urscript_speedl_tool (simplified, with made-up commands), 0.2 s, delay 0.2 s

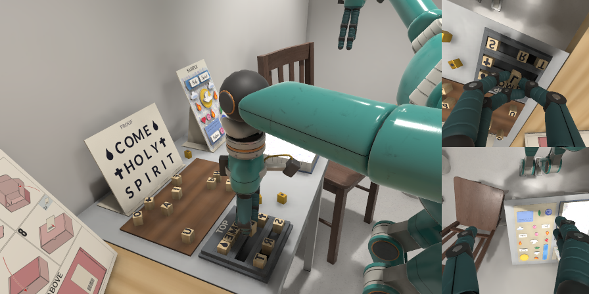R 383 180 995, 0 100 0, -47 0 -88, 126, tips 0 -75 146, 12 74 147, -12 74 147. L 29 380 426, 1 100 3, -15 3 -99, 0, tips 0 13 146, 12 -16 147, -12 9 131. Base. Camera 1223, -2 47 88, 100 4 0

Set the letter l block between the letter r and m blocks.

right: speedl(in_tool([0.000, 0.000, 0.000, 0.00, 0.00, 0.00]), a=5)
right: rq_move(0)
right: set_thumb([0.000, 0.000, 0.000])
right: set_index([0.000, 0.000, 0.000])
right: set_middle([0.000, 0.000, 0.000])
left: speedl(in_tool([-0.002, 0.002, 0.010, 0.11, 0.06, -0.19]), a=5)
left: rq_move(254)
left: set_thumb([0.000, 0.000, 0.000])
left: set_index([0.000, 0.000, 0.000])
left: set_middle([0.000, 0.000, 0.000])
set_base([0.000, 0.000, 0.00])
